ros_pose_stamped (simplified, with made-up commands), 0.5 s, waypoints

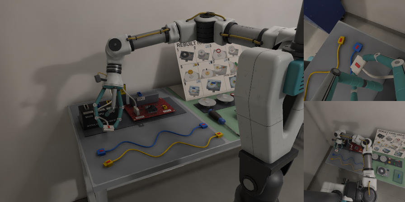R 507 232 89, -39 35 -85, 89 -9 -45, 61, tips 0 54 154, 25 14 201, -26 14 201. Base. Camera -228 540 607, 73 -50 -47, -57 -82 1
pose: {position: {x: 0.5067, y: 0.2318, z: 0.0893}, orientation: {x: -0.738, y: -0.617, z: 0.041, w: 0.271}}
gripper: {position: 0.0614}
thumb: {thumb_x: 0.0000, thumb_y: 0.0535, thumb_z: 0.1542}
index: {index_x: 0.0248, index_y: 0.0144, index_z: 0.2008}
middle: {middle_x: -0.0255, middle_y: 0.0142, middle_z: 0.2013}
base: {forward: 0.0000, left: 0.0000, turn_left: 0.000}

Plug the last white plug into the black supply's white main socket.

pose: {position: {x: 0.5371, y: 0.2231, z: 0.1293}, orientation: {x: -0.539, y: -0.788, z: -0.161, w: 0.251}}
gripper: {position: 0.0465}
thumb: {thumb_x: 0.0000, thumb_y: 0.0531, thumb_z: 0.1537}
index: {index_x: 0.0067, index_y: 0.0130, index_z: 0.1967}
middle: {middle_x: -0.0072, middle_y: 0.0124, middle_z: 0.1973}
base: {forward: 0.0006, left: -0.0003, turn_left: 0.000}
